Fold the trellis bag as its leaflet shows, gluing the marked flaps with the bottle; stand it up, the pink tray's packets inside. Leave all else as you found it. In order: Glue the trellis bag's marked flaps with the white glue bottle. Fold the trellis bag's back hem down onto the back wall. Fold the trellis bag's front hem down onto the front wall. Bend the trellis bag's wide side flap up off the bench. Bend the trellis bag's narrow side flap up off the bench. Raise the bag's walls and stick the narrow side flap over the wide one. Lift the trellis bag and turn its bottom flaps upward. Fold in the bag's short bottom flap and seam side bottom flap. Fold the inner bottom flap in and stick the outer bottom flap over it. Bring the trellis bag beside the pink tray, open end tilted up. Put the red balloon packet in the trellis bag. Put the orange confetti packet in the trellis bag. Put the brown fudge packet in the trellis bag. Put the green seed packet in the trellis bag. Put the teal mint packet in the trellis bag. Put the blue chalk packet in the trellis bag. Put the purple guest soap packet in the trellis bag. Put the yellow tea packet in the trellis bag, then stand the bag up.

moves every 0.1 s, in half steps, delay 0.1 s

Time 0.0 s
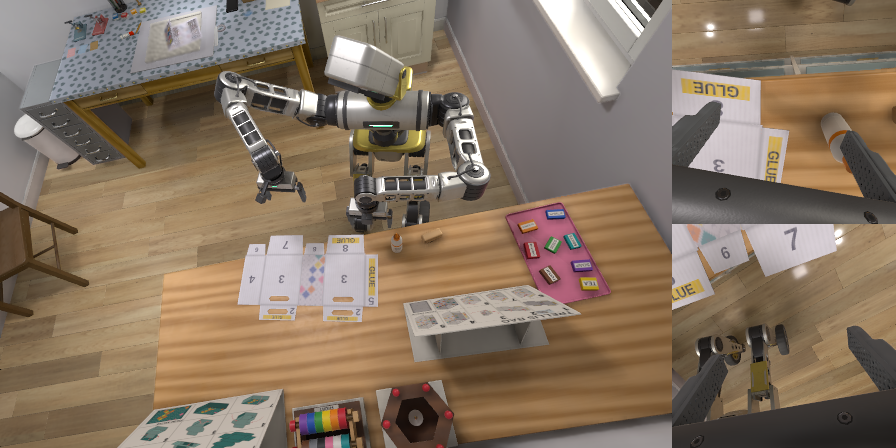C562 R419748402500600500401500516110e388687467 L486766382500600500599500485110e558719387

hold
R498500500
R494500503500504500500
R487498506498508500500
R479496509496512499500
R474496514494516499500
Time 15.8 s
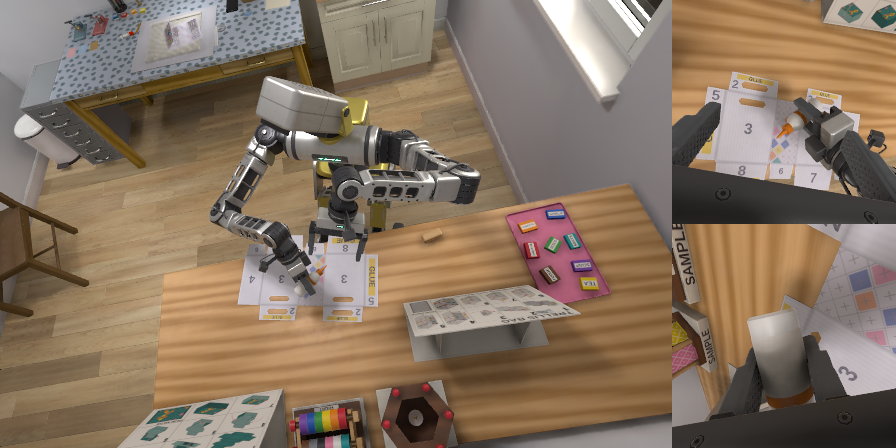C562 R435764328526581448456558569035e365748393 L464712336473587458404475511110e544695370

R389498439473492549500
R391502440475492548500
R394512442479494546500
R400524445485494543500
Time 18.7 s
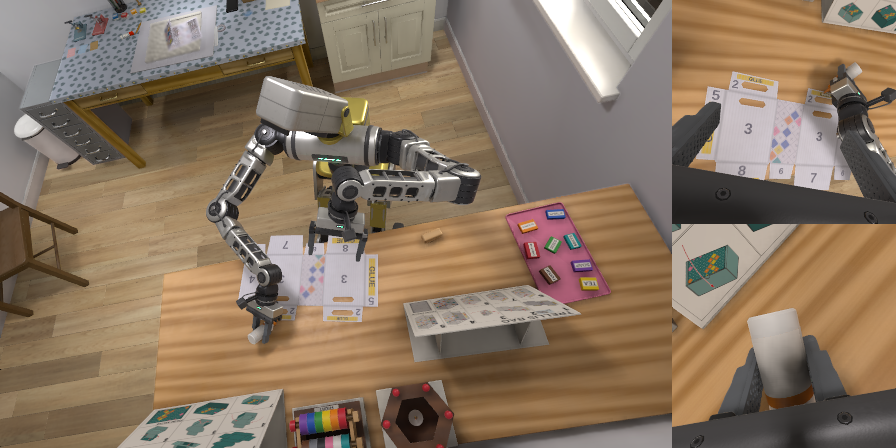C562 R394784297472559424414521547035e363749395 L464712336473587458404475511110e544695370

R532502497
R532500497
R530498499
R522486499498502500500
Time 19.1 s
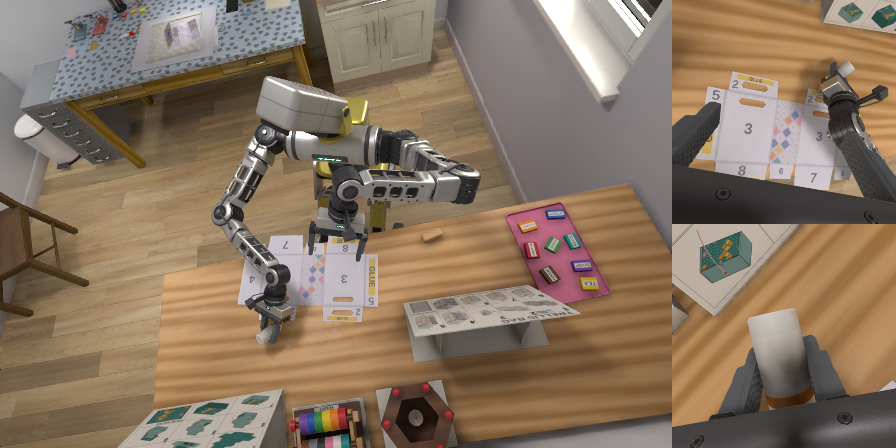C562 R400784296473559424414521547035e367751392 L464712336473587458404475511110e544695370

R522474497
R541472493e523474480
R566478494e538466472
R582484491500498500500e553462465
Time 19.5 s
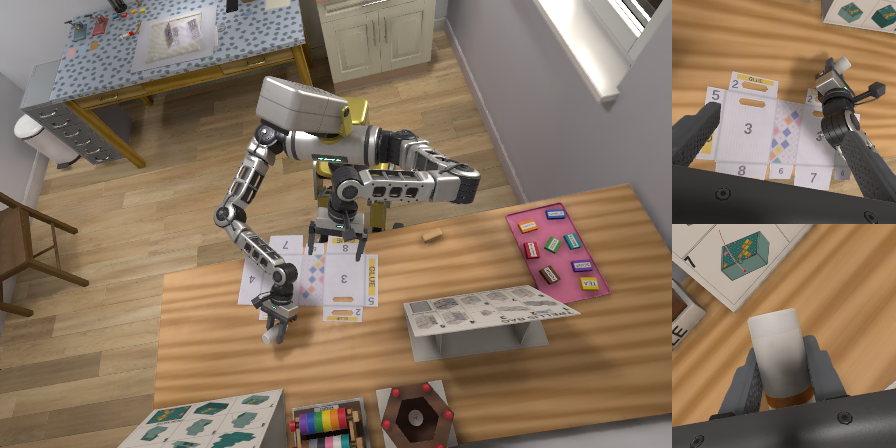C562 R408780295472559424415521547035e371748389 L464712336473587458404475511110e544695370

R584490491500496500500e556462469
R577496490500484500500e539470480
R567500491500472500500e517482491
R562504492500468500500
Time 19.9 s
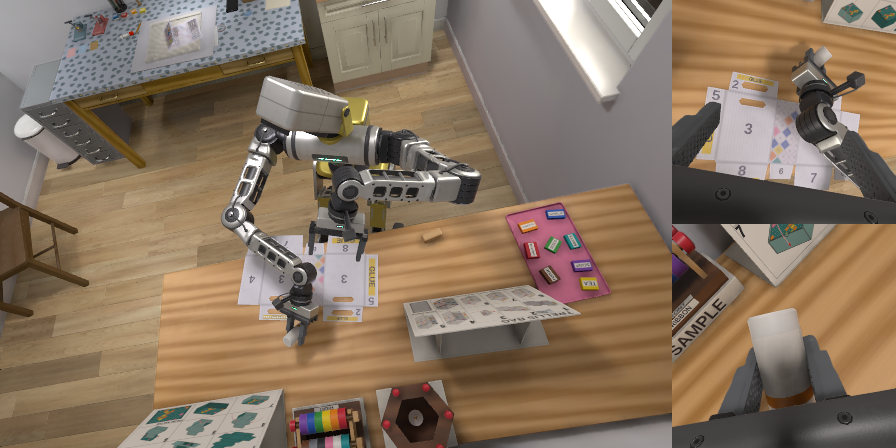C562 R423778293476558423412521543035e382741383 L464712336473587458404475511110e544694370

R564506494500466500500
R564508494500466500500
R556508493500468500500
R536506496500480500500
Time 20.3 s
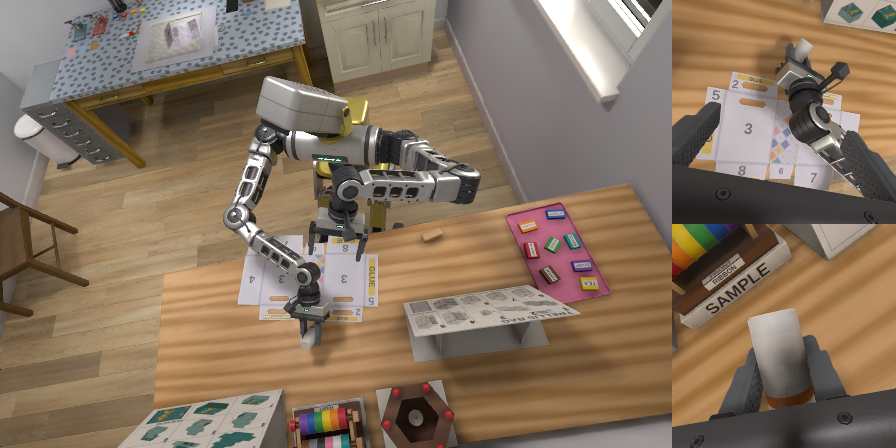C562 R438779291497558419404521518035e384740382 L464712336473587458404475511110e544695370

R514502500500492500500
hold
hold
R500506498
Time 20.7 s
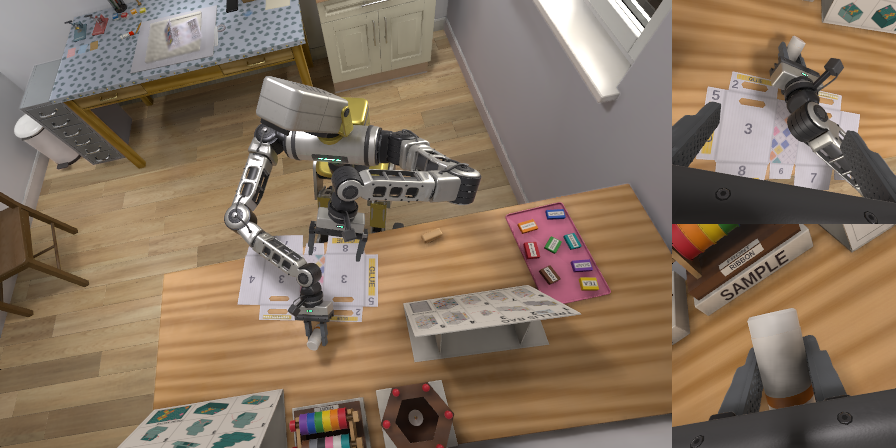C562 R441780291503559419403521512035e385741382 L464712336473587458404475511110e544695370

R502514498
R506520499
R508518499
R516512497
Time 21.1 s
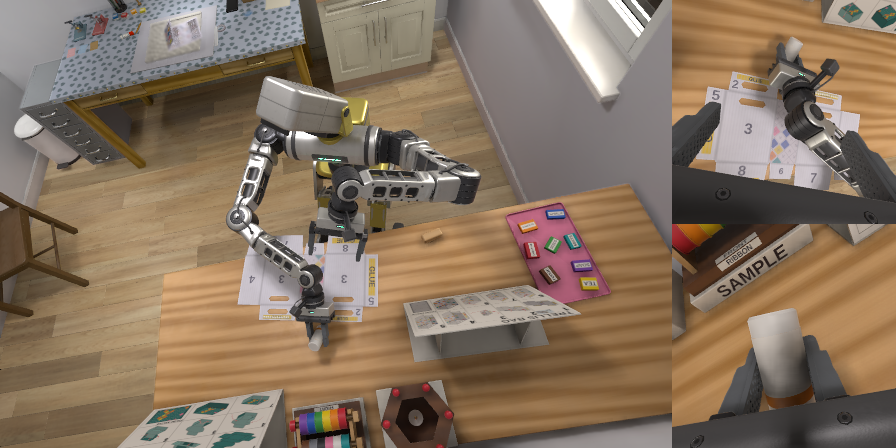C562 R441783291503559419403521512035e385742382 L464712336473587458404475511110e544695370

R524504498
R530500499
R530500499
R530500499
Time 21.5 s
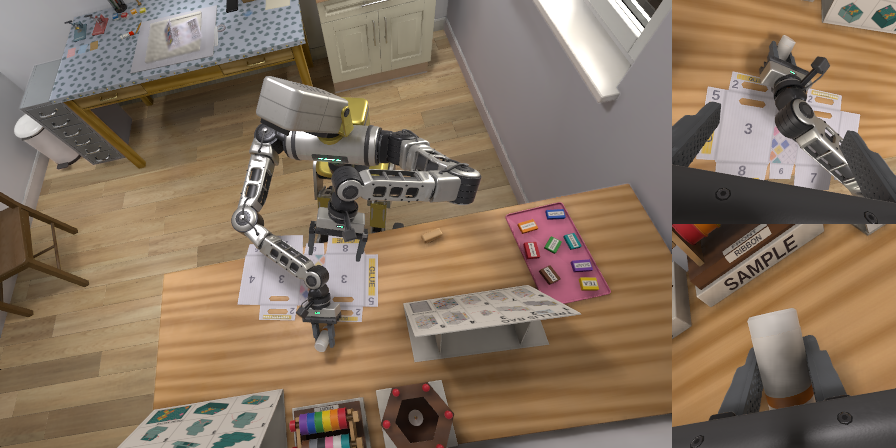C562 R447784290502559419403521512035e390743381 L464712336473587458404475511110e544695370

R532500499
R532500499
R532500499
R530500499
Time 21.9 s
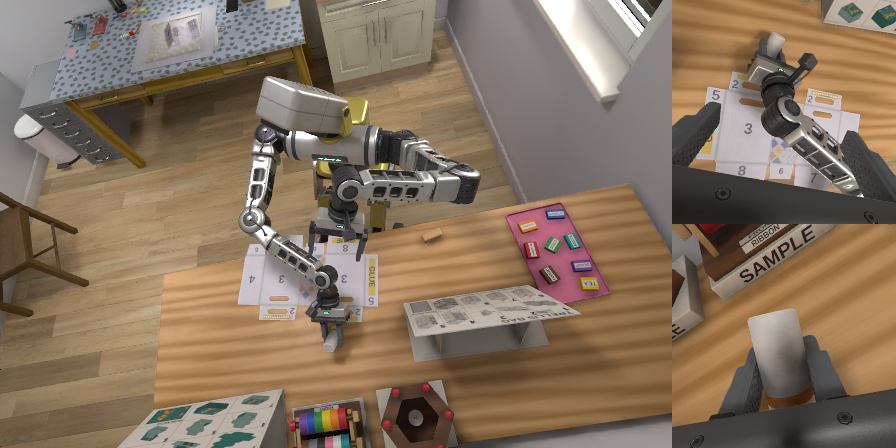C562 R453784290502559419403521512035e396743380 L464712336473587458404475511110e544695370

R530500499
R530500499
R530502497
R532502499
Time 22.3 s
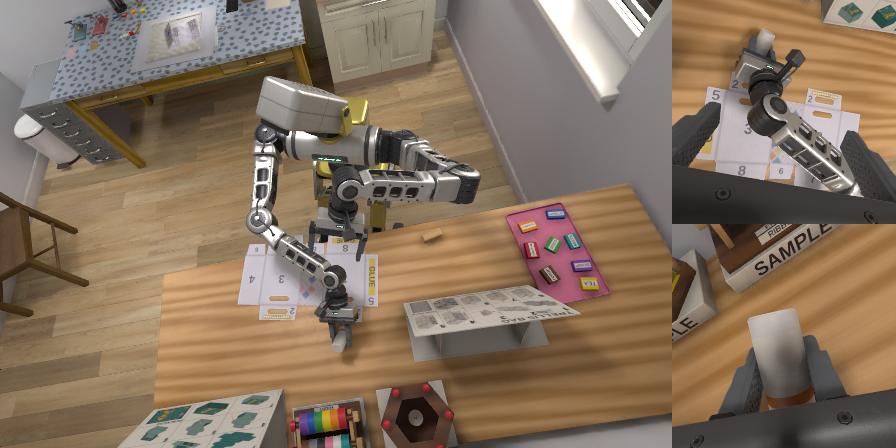C562 R460784290503559419403521512035e402743379 L464712336473587458404475511110e544695370

R530498499
R522488500
R515476506
R524472521
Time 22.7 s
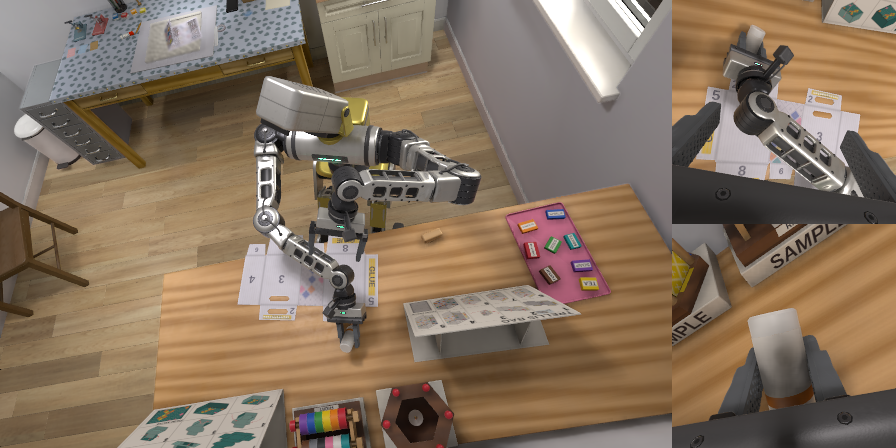C562 R465783290502559419403521512035e408743379 L464712336473587458404475511110e544695370

R539476538
R548482547500494500500
R546490547500488500500
R541500542500480500500
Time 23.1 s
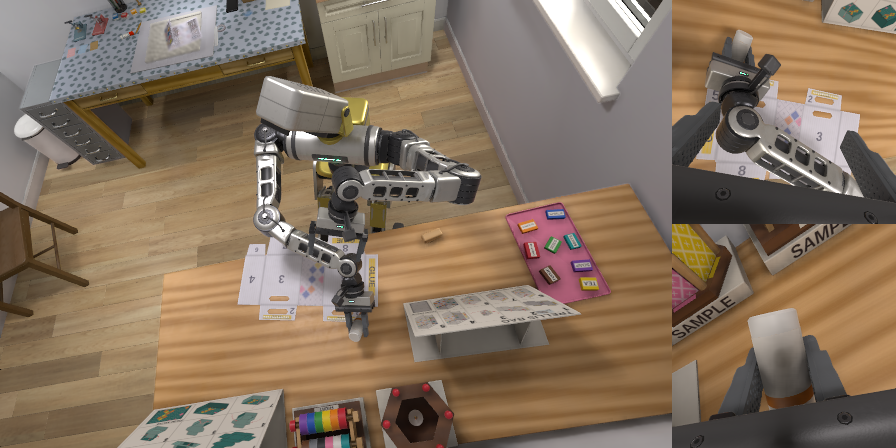C562 R474778298505559419403521509035e409740379 L464712336473587458404475511110e544695370

R539508538500474500500
R538510536500470500500e482514501
R536510535500470500500
R522506521500480500500
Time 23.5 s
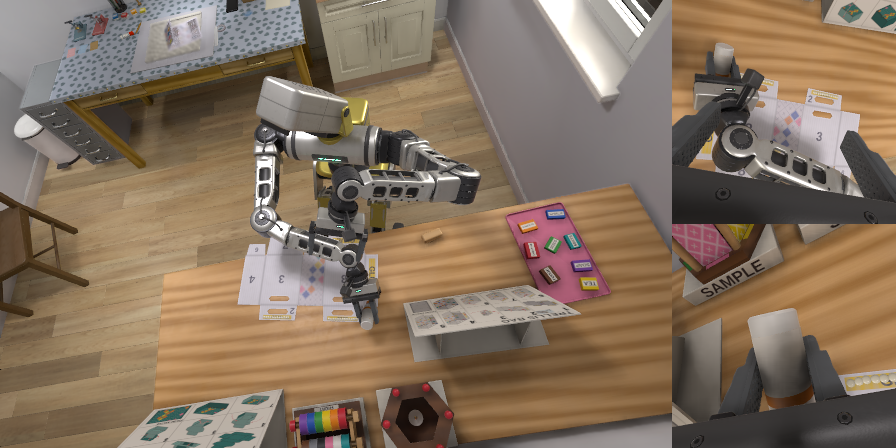C562 R482780306520558421403521491035e406741379 L464712336473587458404475511110e544695370

hold
hold
R500500500
R500502500
R502508502
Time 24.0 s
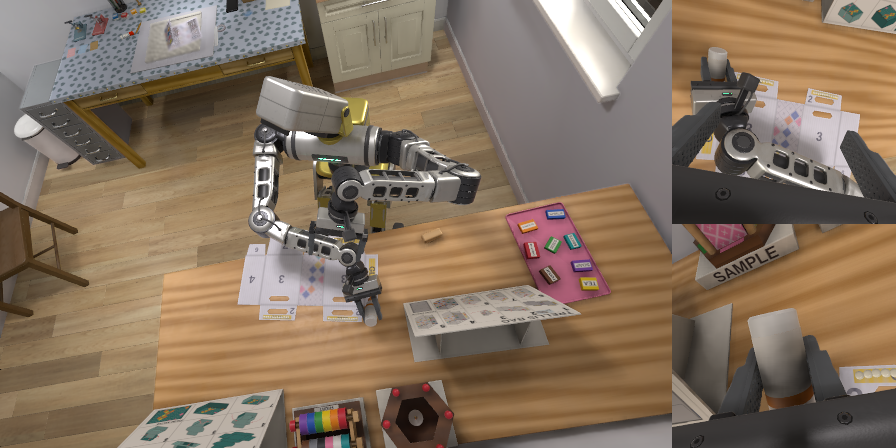C562 R484780308525558423403521485035e404742379 L464712336473587458404475511110e544695370

R505514503502500500500
R505516503
R503516506
R503510516
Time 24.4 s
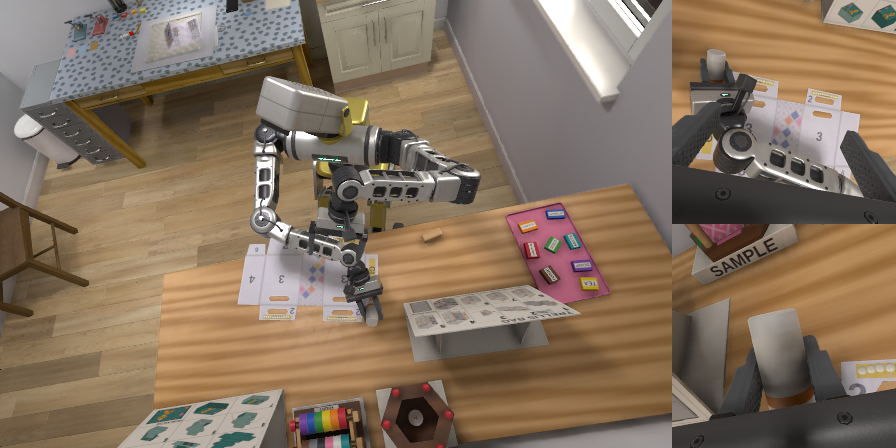C562 R485783308525559423403521485035e405743379 L464712336473587458404475511110e544695370

R502504526
R501500532
R501500532
R501500532
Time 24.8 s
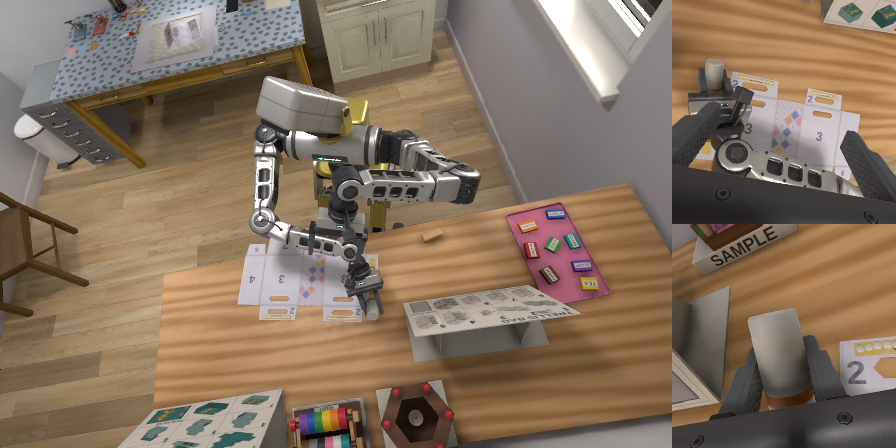C562 R485784314525559423403521485035e404744379 L464712336473587458404475511110e544695370

R503500532
R503500532
R501500530
R501500530
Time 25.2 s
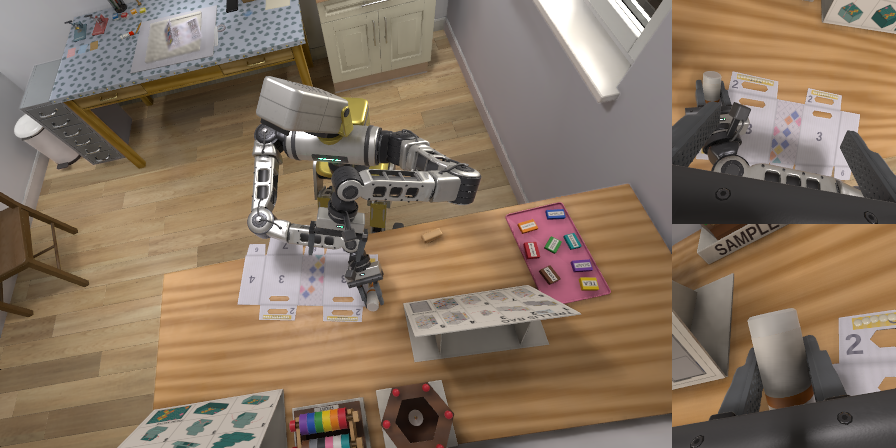C562 R486784321525559423403521485035e402744379 L464712336473587458404475511110e544695370

R501500532
R501500532
R501500532
R503500532
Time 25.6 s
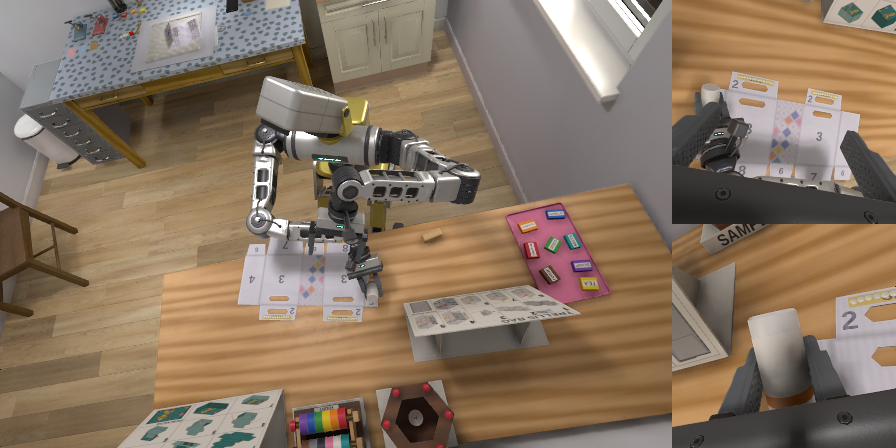C562 R486784327525559423403521485035e401745380 L464712336473587458404475511110e544695370

R503500532
R503500532
R501500532
R501500532
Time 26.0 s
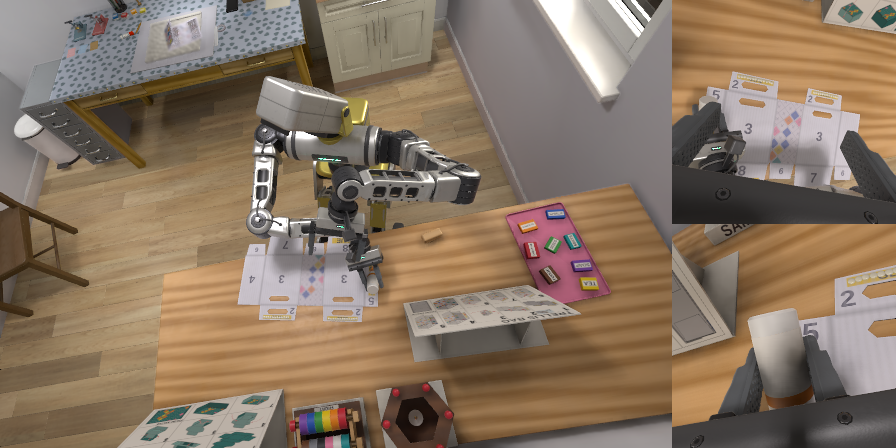C562 R486784334525559423403521485035e401745380 L464712336473587458404475511110e544695370

R501498530
R500486526
R498474525e498498500
R491470544e490496500
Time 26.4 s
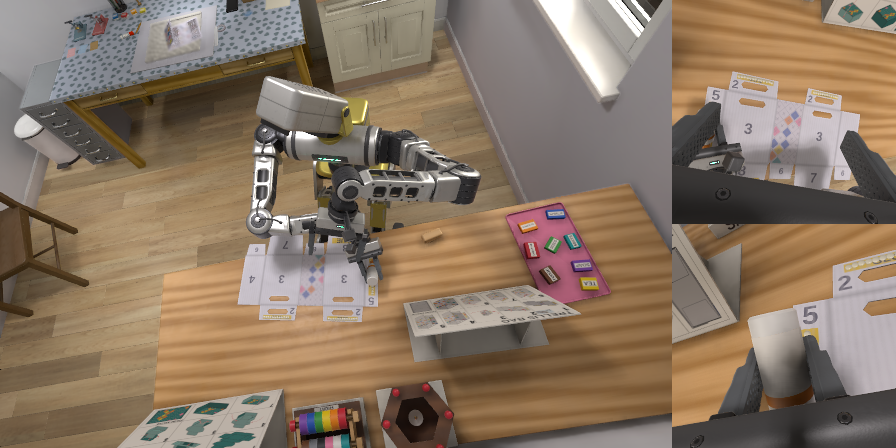C562 R486782340525559423403521485035e401745380 L464712336473587458404475511110e544695370

R482476566498498502500
R482490564498488512500
R486502551498480523500
R489510542496476527500
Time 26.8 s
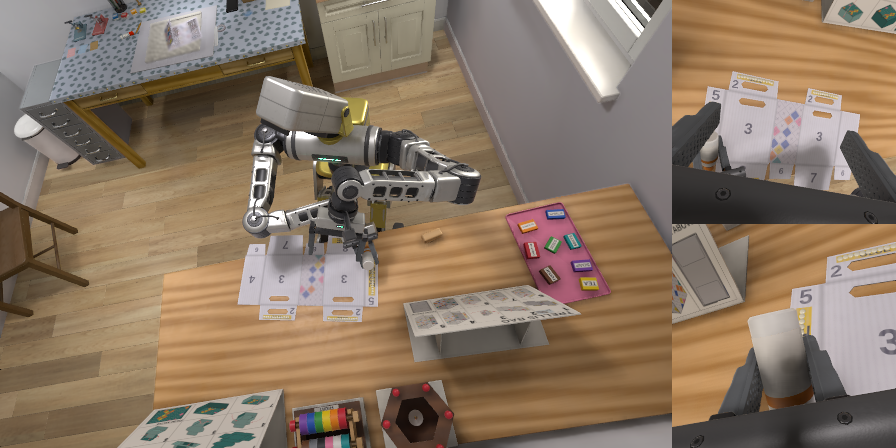C562 R483779352526560424403515479035e399743379 L464712336473587458404475511110e544695370

R490512540496478525500
R494510525497486517500
hold
hold
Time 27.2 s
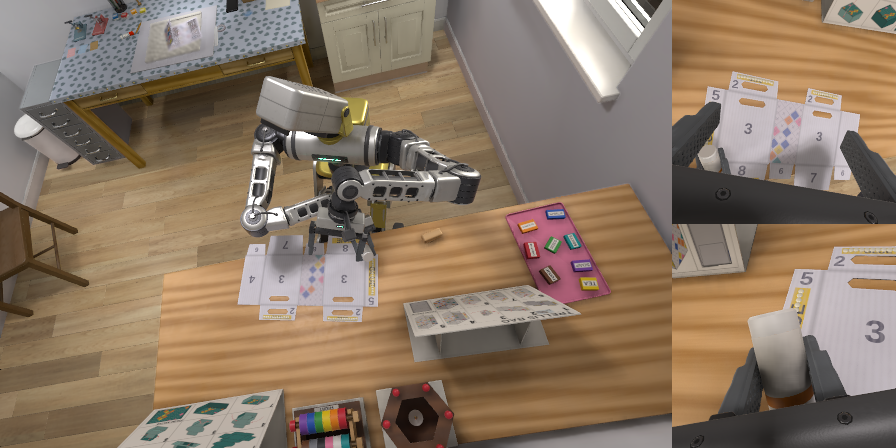C562 R482781359527561426406500466035e398739379 L464712336473587458404475511110e544695370

hold
R498506500
R496514501
R496518501
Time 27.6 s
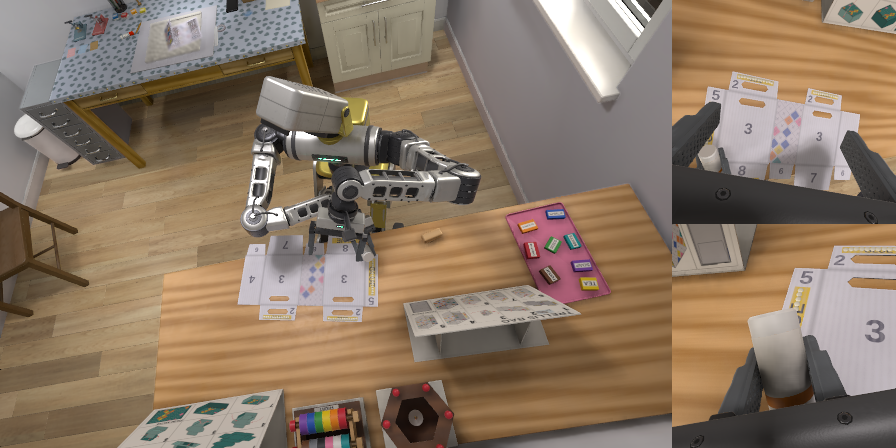C562 R481782359527562426406500467035e398739379 L464712336473587458404475511110e544695370

R494516501
R484512501
R472504502
R464500502
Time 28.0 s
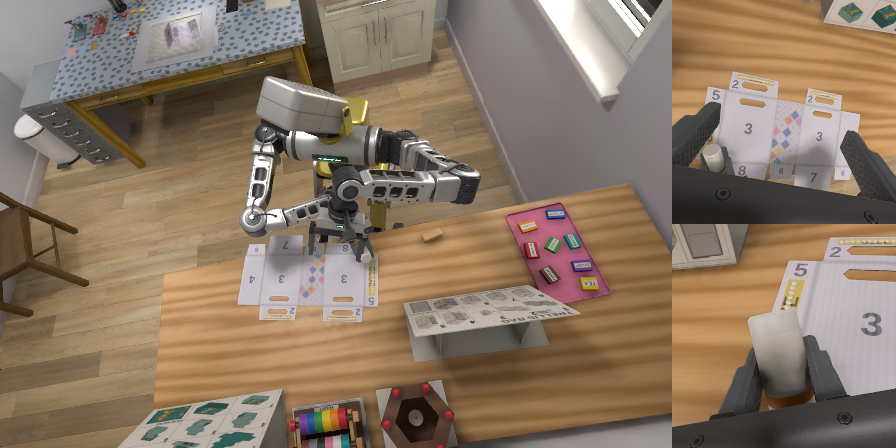C562 R479784359527562426406501467035e397741379 L464712336473587458404475511110e544695370

R464500502
R464500502e461500508
R464500502e463500510
R466500501e463500510
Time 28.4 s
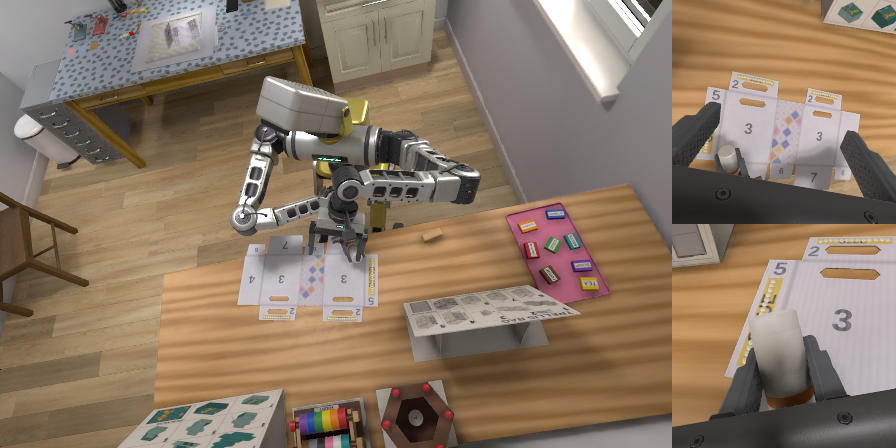C562 R471784359527562426406501467035e389740381 L464712336473587458404475511110e544695370

R466500501
R466500501
R464502502
R464502502
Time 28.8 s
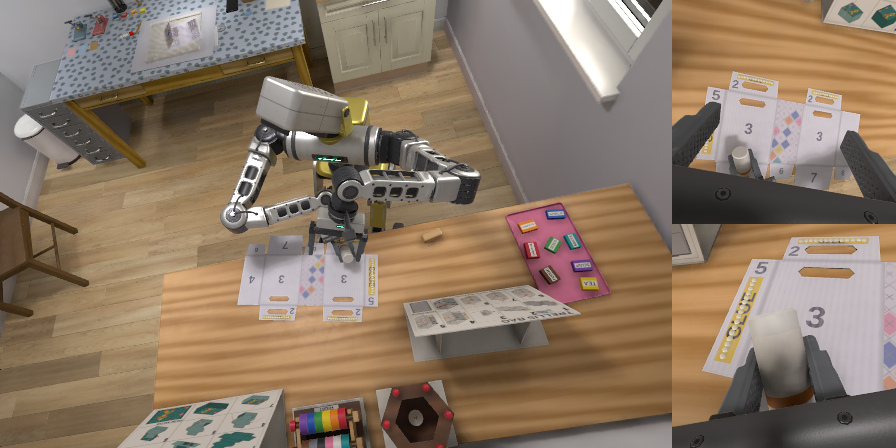C562 R465784360527562426406501467035e381740383 L464712336473587458404475511110e544695370

R466500501
R478488500
R490474500
R496456501
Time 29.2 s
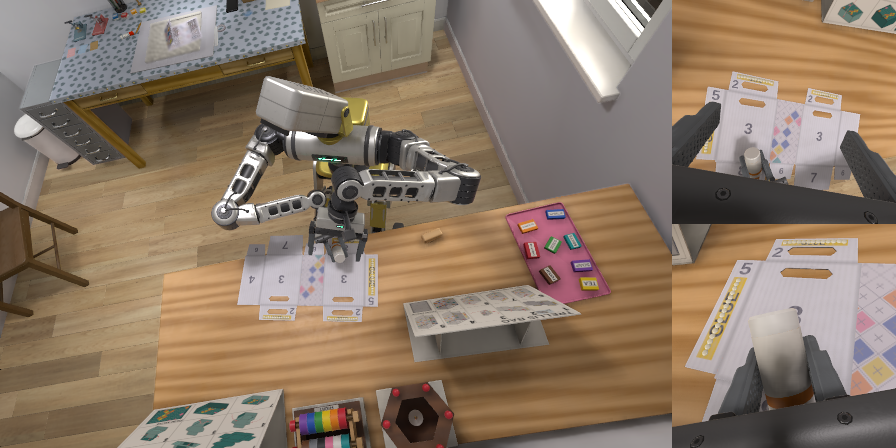C562 R458783360527562426406501467035e374738386 L464712336473587458404475511110e544695370

R496446501
R496462501
hold
hold
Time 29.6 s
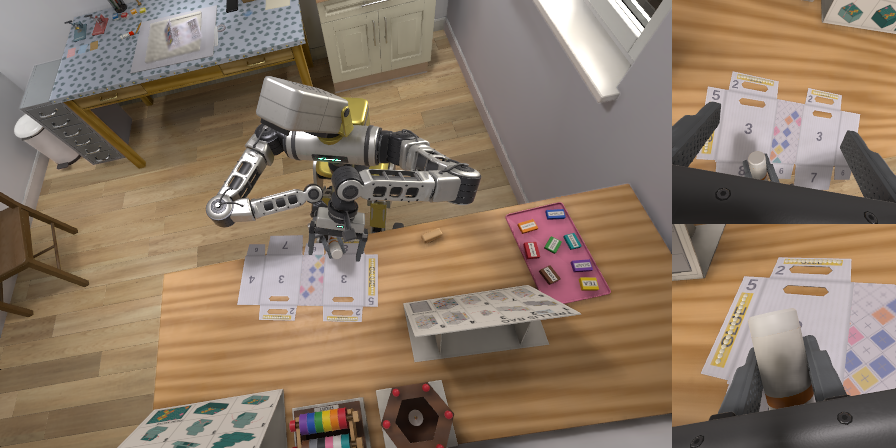C562 R457775360527562426406500467035e372732386 L464712336473587458404475511110e544695370

R500500500
R504496501503502495500
R523478504518512471500
R542460508532522444500
R556454509539528429500
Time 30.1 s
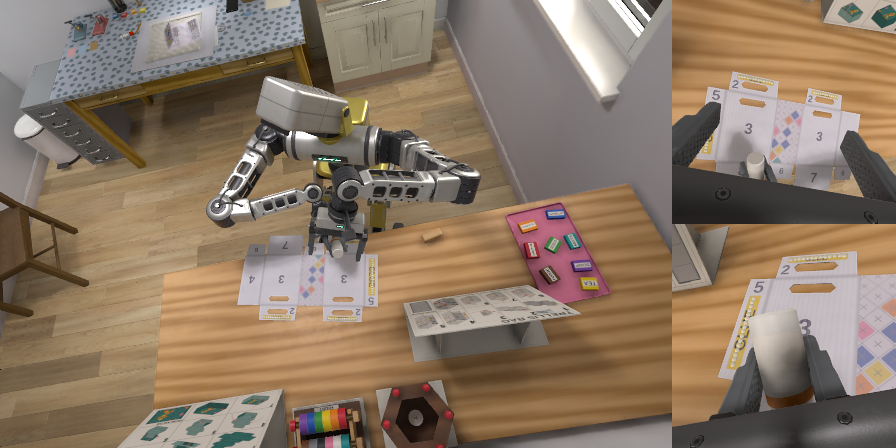C562 R460772361531563429405516473035e372733387 L464712336473587458404475511110e544695370

R564458510543530428500
R567470512550530431500
R567480514555528437500
R569490513557528440500
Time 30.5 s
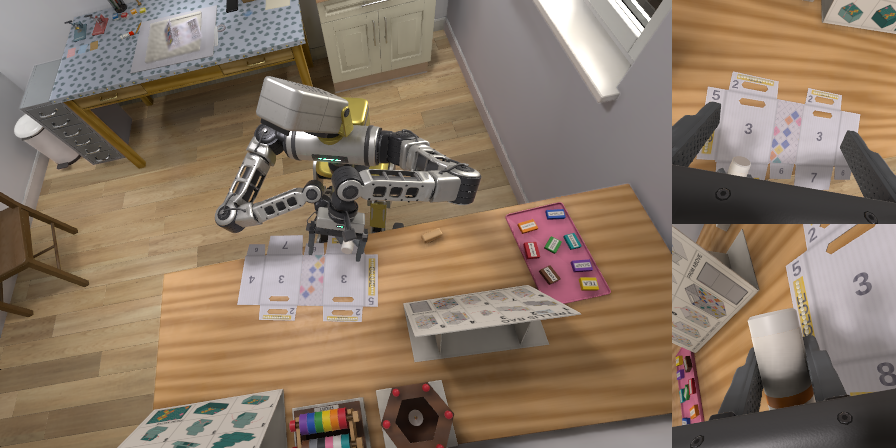C562 R472764363548564440421561502035e375743386 L464712336473587458404475511110e544695370

R571494513559528440500
R573498515559528440500
R573500515559528440500
R571504511559528440500
